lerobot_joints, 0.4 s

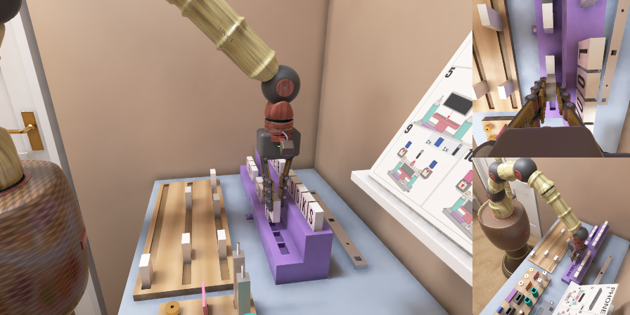R joints 13 33 26 75 0 46 -93, 673 -148 934, -1 0 -100, 98 -18 -1, 17. Torso joints 274. Base. Camera 395 -714 1303, 28 88 -38, 95 -31 -2
{"j1.pos": 13.0, "j2.pos": 32.9, "j3.pos": 26.5, "j4.pos": 75.0, "j5.pos": -0.1, "j6.pos": 46.2, "j7.pos": -92.6, "grip.pos": 13, "t1.pos": 274.1, "forward.pos": 0.0, "left.pos": 0.0, "turn_left.pos": 0.0}

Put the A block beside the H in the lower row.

{"j1.pos": 12.9, "j2.pos": 34.3, "j3.pos": 27.1, "j4.pos": 74.5, "j5.pos": -0.1, "j6.pos": 44.8, "j7.pos": -92.5, "grip.pos": 9, "t1.pos": 274.2, "forward.pos": 0.1, "left.pos": 0.0, "turn_left.pos": 0.0}
